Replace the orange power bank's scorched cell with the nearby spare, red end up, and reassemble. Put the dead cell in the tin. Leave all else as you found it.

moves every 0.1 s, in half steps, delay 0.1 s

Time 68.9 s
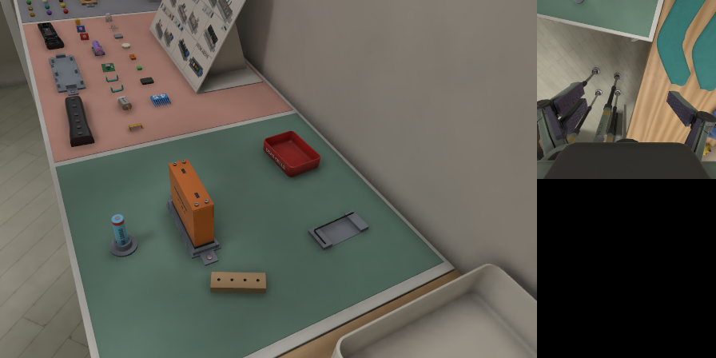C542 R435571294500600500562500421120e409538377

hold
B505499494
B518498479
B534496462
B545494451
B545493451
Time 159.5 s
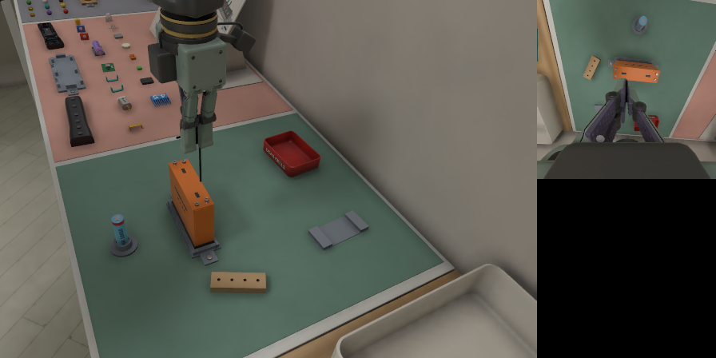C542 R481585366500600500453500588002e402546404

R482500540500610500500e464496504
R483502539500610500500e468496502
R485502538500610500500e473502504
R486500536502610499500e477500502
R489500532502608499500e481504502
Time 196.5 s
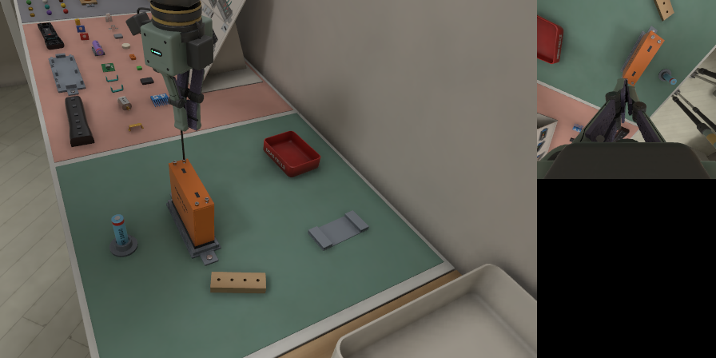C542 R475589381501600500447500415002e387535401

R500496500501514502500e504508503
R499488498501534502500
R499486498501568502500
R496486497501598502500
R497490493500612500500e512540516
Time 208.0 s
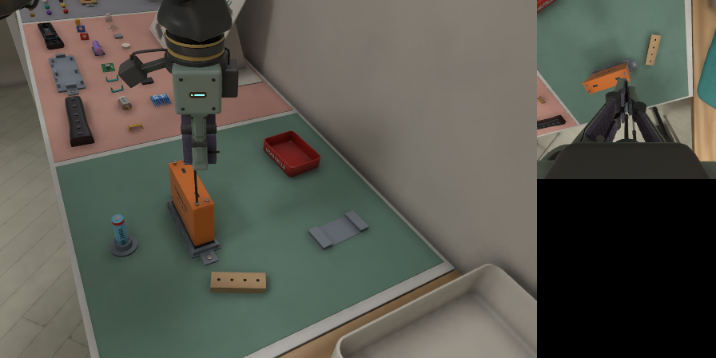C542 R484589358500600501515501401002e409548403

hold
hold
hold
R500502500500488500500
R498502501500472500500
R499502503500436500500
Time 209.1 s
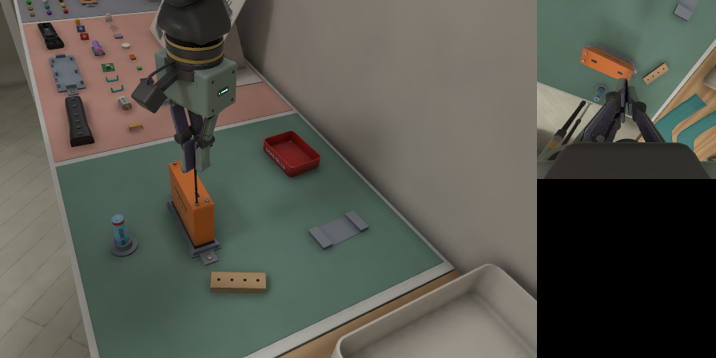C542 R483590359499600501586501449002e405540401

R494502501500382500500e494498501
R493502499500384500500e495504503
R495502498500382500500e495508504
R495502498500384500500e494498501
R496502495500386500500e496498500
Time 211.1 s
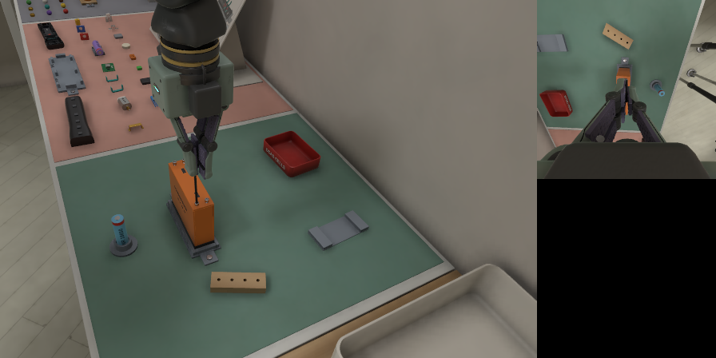C542 R483590356501600500419501441002e404537400

hold
hold
R500496500500514500500
R500488500500534500500e507516505
R497486499501568502500e513528509
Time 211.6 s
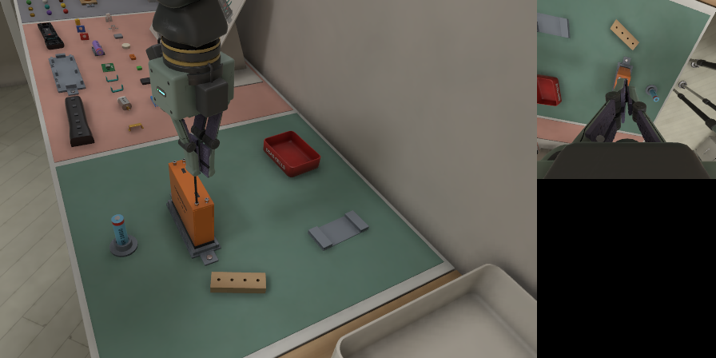C542 R483589356501600500424501435002e404537400

R496486497503600501500e518534509
R495488498503614501500e518538509
R493490499501614502500e513536509
R494496501500616500500e502512504
R496500502500616500500e495500503
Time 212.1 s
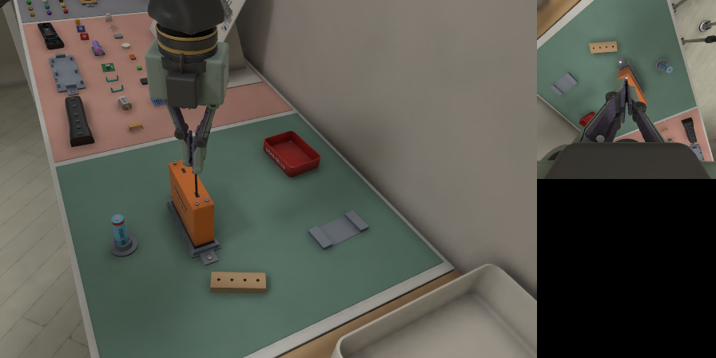C542 R482586356500600500401500515002e407546402

R495500504500618500500e492496502
R496500506500616500500e491496500
R498500505500616500500e494500501
R498500505500618500500e496502502
R501500506500616500500e499506503
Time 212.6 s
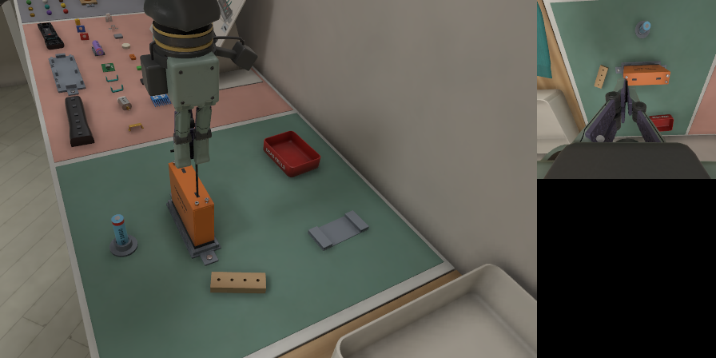C542 R481586357500600500468500595002e406546403

R501500506500616500500e496496500
R503500505500614500500e501506502
R503498505500616500500e500500500
R504500505500616500500e502500499
R506500504500614500500e499494498
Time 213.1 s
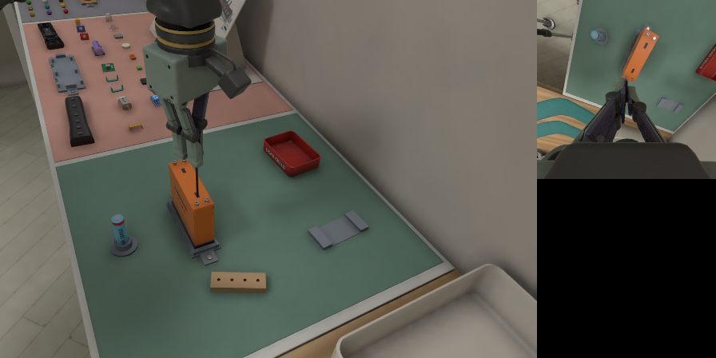C542 R481586359500600499569500573002e405546403

R505500502500616500500e506502499
R506500499500618500500e504496498
R506500499500618500500e509506500
R506500499500618500500e505498497
R505502497500616500500e506502499
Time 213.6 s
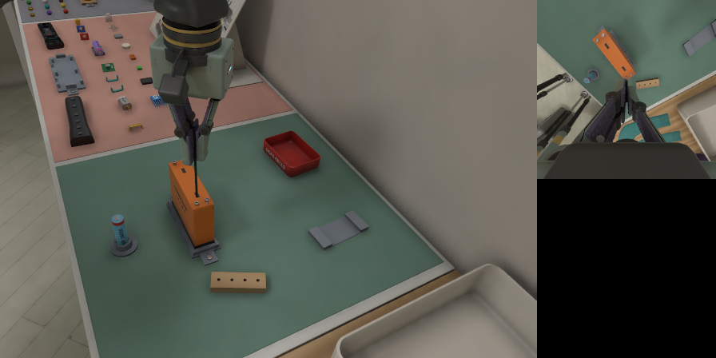C542 R483586359500600500597500474002e407546403

R505500496500616500500e505496497
R504500494500616500500e506502499
R502500495500608500500e501494497
R500500496500568500500
R499500498500526500500
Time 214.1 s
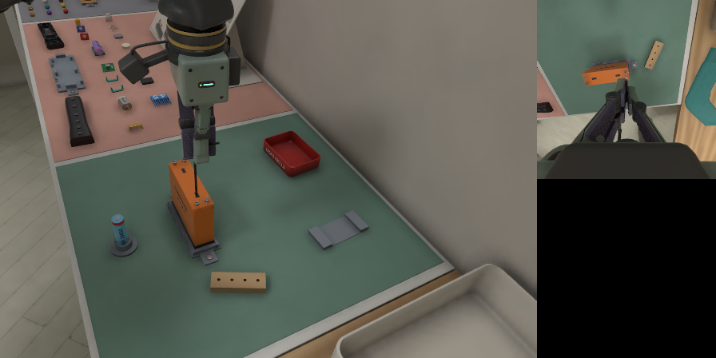C542 R484586358499600500525500403002e408546402

R500500500
hold
hold
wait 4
R500506500
R503512501499500503500
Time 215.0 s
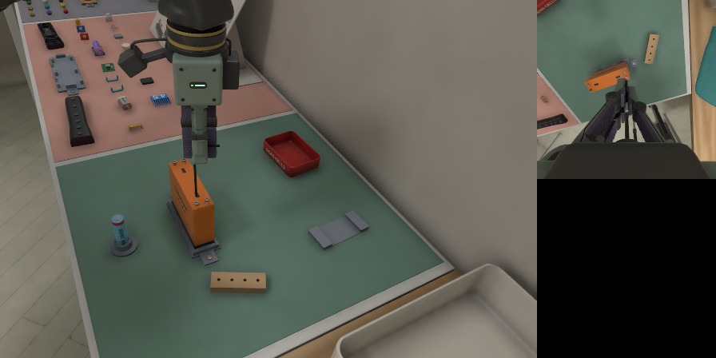C542 R484586358499600500514500401002e408546402

R503514501
R502514499
R500512500
R500510500
hold
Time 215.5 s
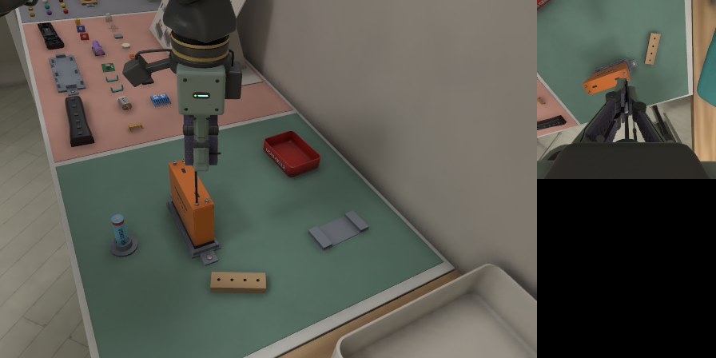C542 R484589358498600499514500401002e409547402

hold
R499502503500488500500
R499502503500472500500
R498502505500436500500e484470494
R496502506500402500500
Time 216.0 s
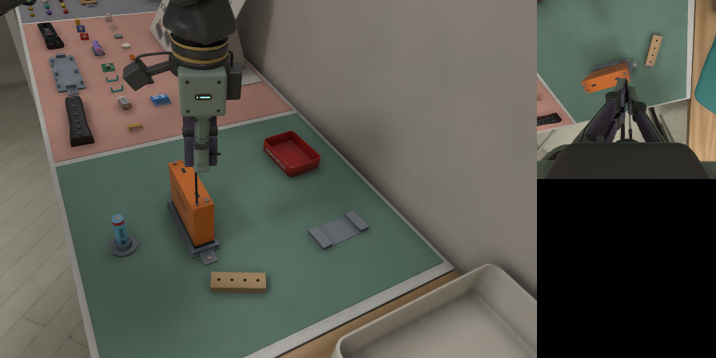C542 R484590358498600499523500403002e408547402

R496502506500386500500
R494502505500384500500e483482497
R493500503500384500500e484488499
R493502503500382500500e488502503
R492502502500382500500e487498502
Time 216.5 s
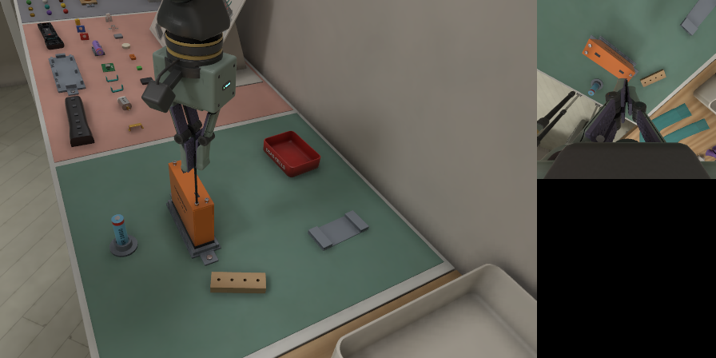C542 R483590360500600498594500467002e403539401

R493502499500384500500e491504504
R494502496500384500500e495504503
R494502496500382500500e494500501
R495502494500380500500e496504502
R497502493500382500500e501504502
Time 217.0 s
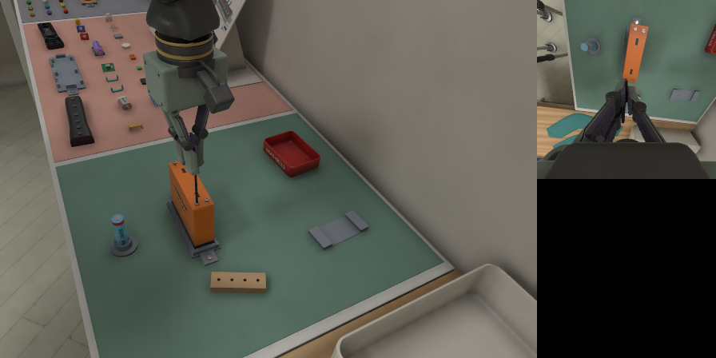C542 R481590359501600499573500568002e400539401

R498502492500382500500e505506502
R498502492500384500500e507506501
R501502493500384500500e505496497
R503502492500384500500e507494497
R505502493500382500500e510490493
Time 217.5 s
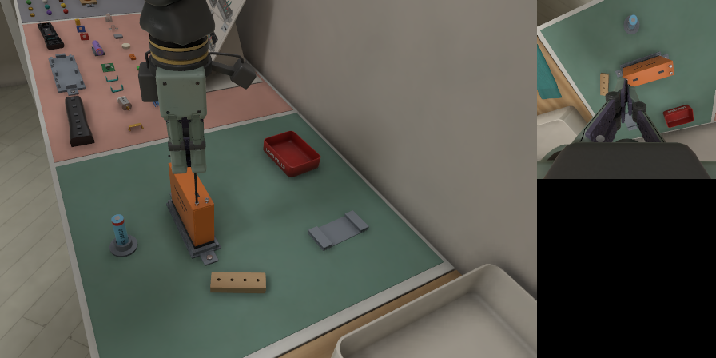C542 R480590357502600501474500597002e401540401

R506502495500382500500e513498496
R507502497500384500500e512498497
R508502498500384500500e514504498
R509502500500382500500e515506499
R509502500500384500500e513502498
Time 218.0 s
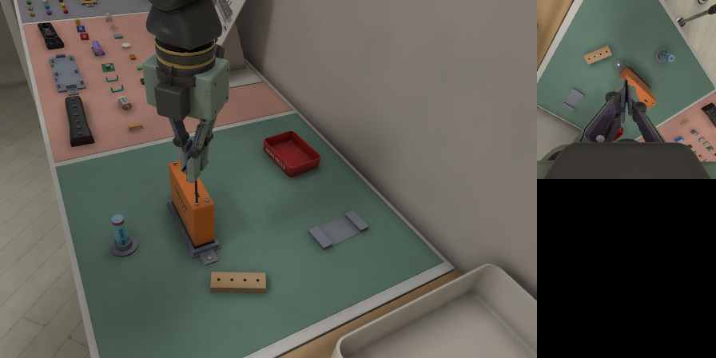C542 R482589356500600502402500521002e404539400

R508502503500384500500e503484492
R506502504500390500500
R504502505500432500500
hold
R500502500500496500500
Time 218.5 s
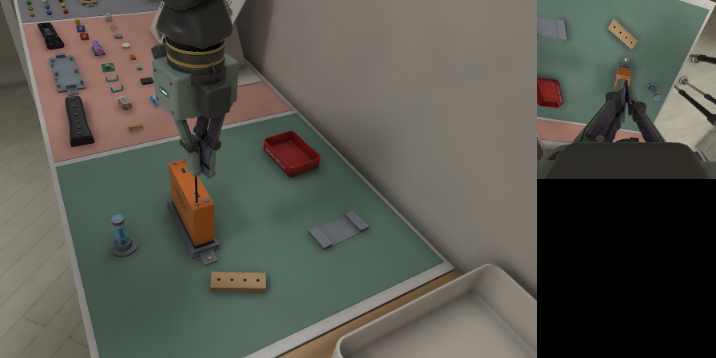C542 R484589356499600501425500434002e405534398

hold
hold
R500494500500514500500
R497488499500534500500
R496486500500568500500
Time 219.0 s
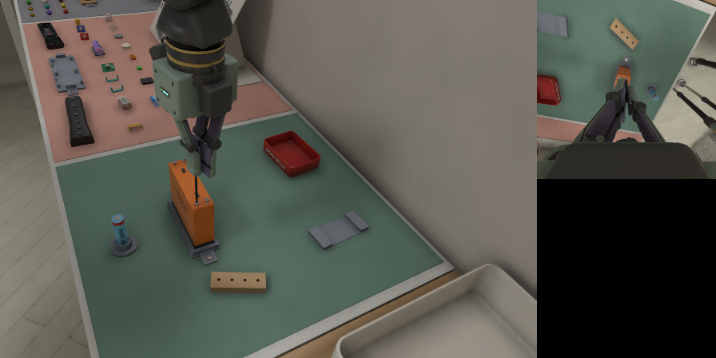C542 R484589356499600501424500435002e405534398

R493488499499600498500e506542517
R493490499499614498500e510552520
R494490501500618500500
R496494502501614502500e508524507
R496498502500618500500e500512504
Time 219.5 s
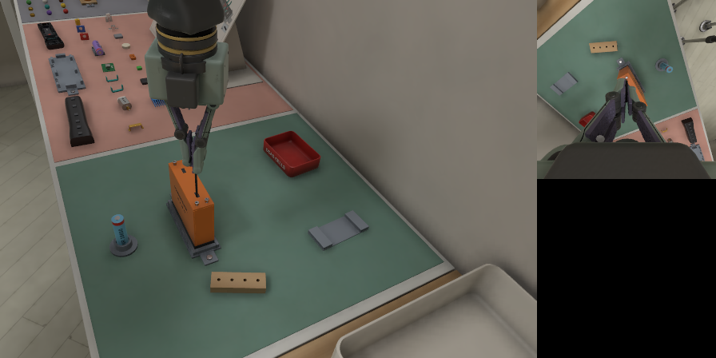C542 R482586356500600501401500515002e406544402

R495500503500618500500e495504503
R495500504500614500500e495504503
R496500506500614500500e492498502
R499500507500618500500e495504503
R499500507500618500500e496500500
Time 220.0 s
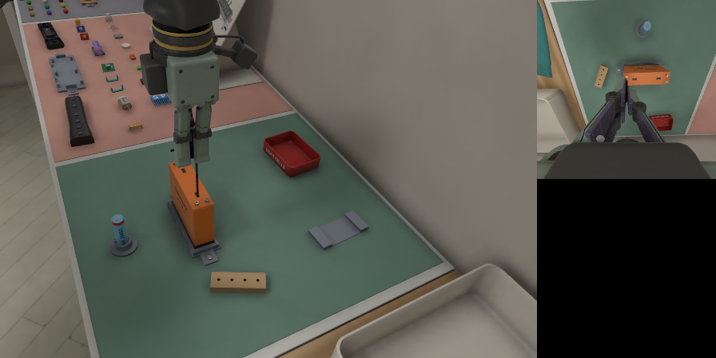C542 R481585357501600500467500594002e405546403

R501500506500616500500e501506502
R503500505500614500500e497494499
R504500505500618500500
R504500505500616500500e502500499
R505502502500616500500e501494497
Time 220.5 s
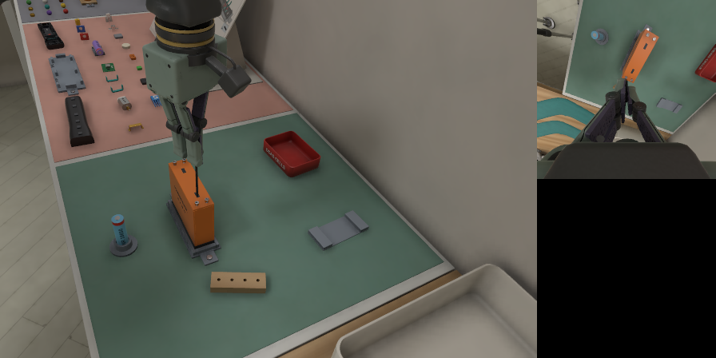C542 R481585359500600500568500573002e405547403

R505500502502614499500e501492497
R507500501500618500500e506502499
R506500499500616500500e506500499
R505500497500616500500e508502498
R505500497500618500500e505498497
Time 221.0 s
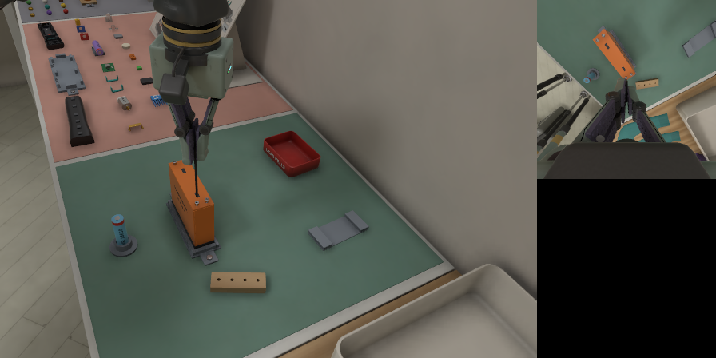C542 R483586359500600499597500475002e406546403

R505500496500618500500e508502498
R504500494500618500500e505496497
R502500495500608500500
R501500497500570500500
hold
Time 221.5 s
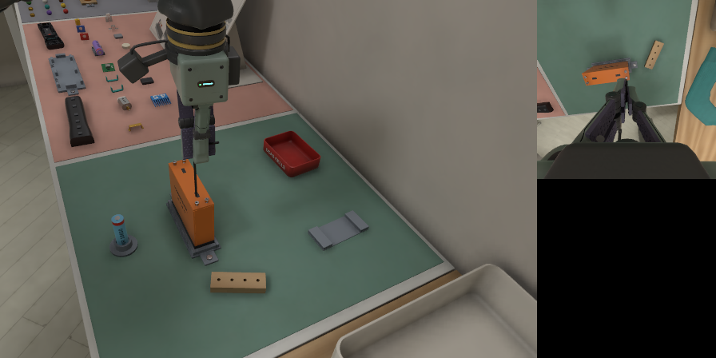C542 R484585358500600500524500403002e409547402

hold
hold
hold
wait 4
R500506500
R502512499501500502500
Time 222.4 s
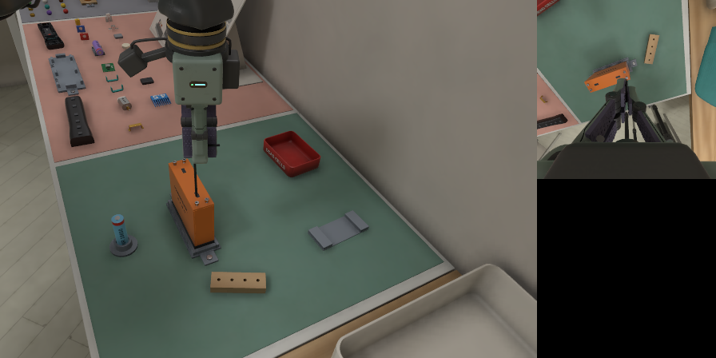C542 R484586358499600500514500401002e409548402

R502514499
R500514500
R500512500
R500510500
hold
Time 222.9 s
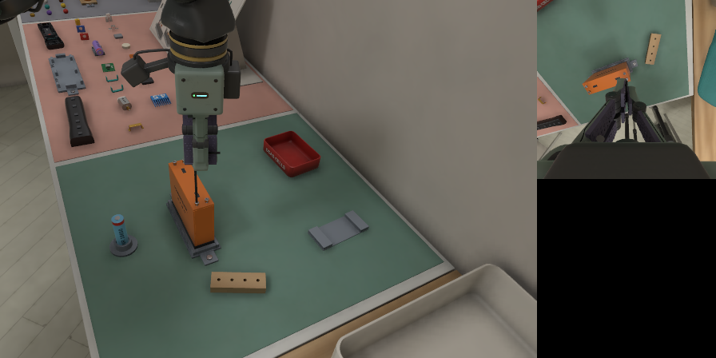C542 R484589358499600500514500401002e410550403

hold
hold
hold
R500502500500488500500
R499502503500472500500
R500502504500436500500
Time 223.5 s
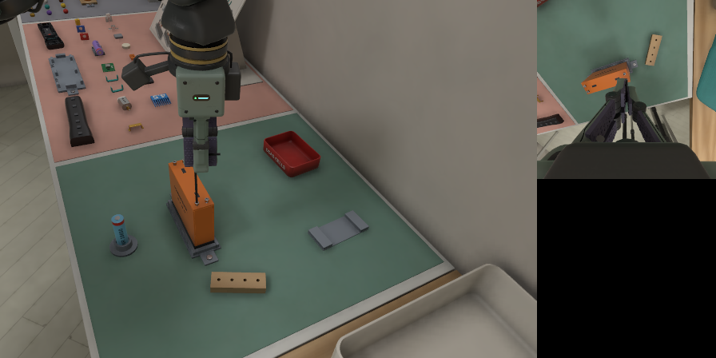C542 R484589358499600500520500402002e409550403

R498502505500402500500e480462494
R496502506500386500500
R495502507500384500500
R494502505500382500500e480478496
R493502503500382500500e483486497
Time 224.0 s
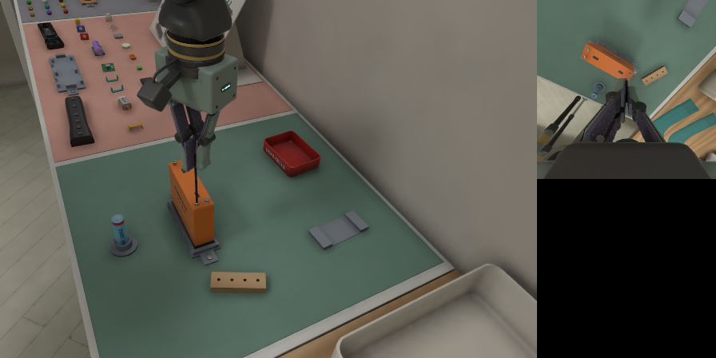C542 R483589359499600499591500458002e405541401

R494500501500384500500e489498501
R493500499500384500500e489496501
R494502496500384500500e493502503
R494502496500384500500e495504503
R496502495500384500500e496502502
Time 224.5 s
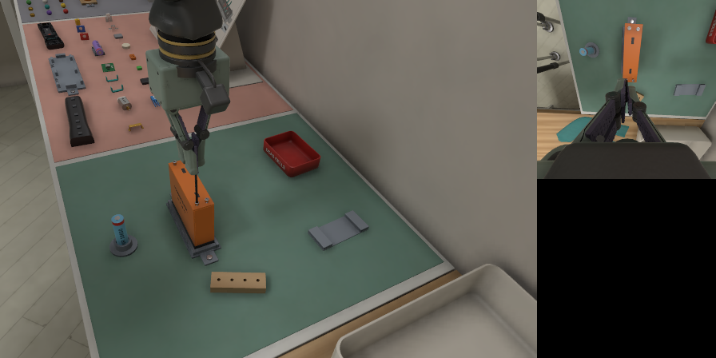C542 R481589359500600499580500560002e401539401

R497502493500380500500e498502501
R497502493500380500500e497496499
R499502494500382500500e503504501
R501502493500382500500e504498498
R503502492500384500500e506500499
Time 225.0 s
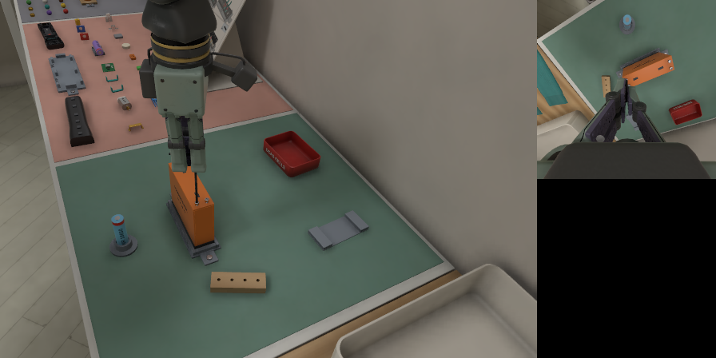C542 R480589357501600500484500599002e401539401

R504502494500382500500e512508501
R506502495500384500500e510500497
R507502497500384500500e510498497
R507502497500384500500e509494496
R508502498500382500500e511504499
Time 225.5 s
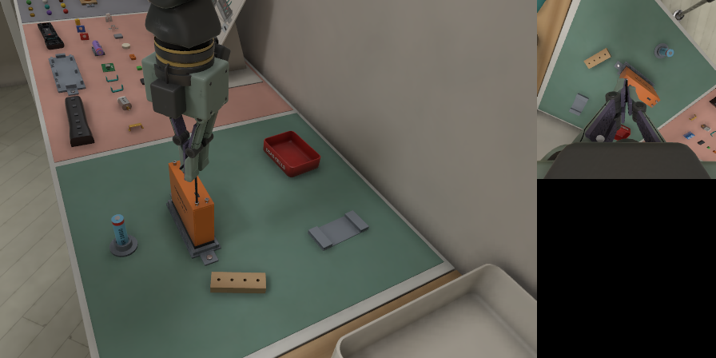C542 R482589356501600501406500533002e404539401

R509500500500380500500e506492495
R508500503500384500500e499476489
R506500504500392500500e500490496
R504502503502430499500
hold
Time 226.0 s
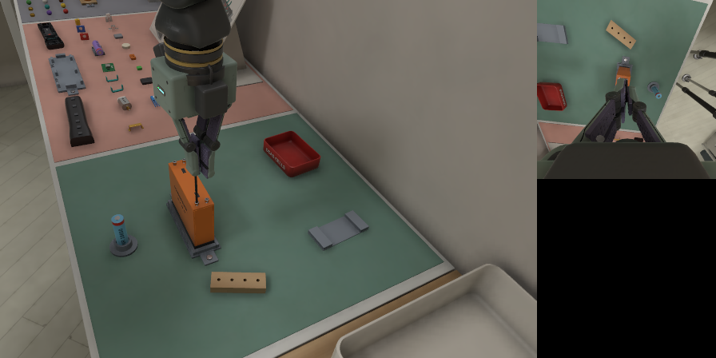C542 R483589356499600501423500436002e405537399

R500502500500496500500
hold
R500500500500502500500
R498494501500514500500
R497488499500532500500e503514505
R496486500500566500500e508530512
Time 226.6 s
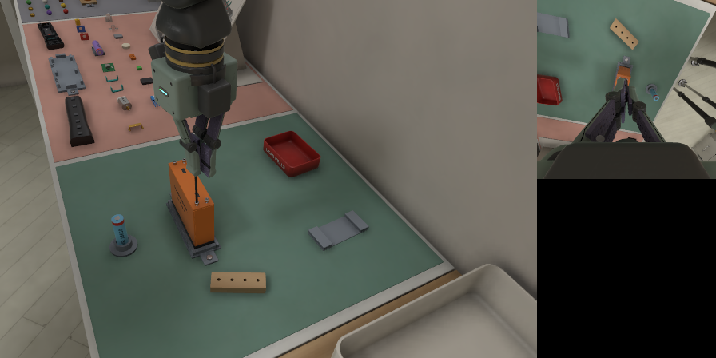C542 R483589356499600501424500435002e405536399

R496488500500598500500
R496490500500616500500
R495492498500616500500
R494494501500614500500e500514504
R495498503501616502500e496504502
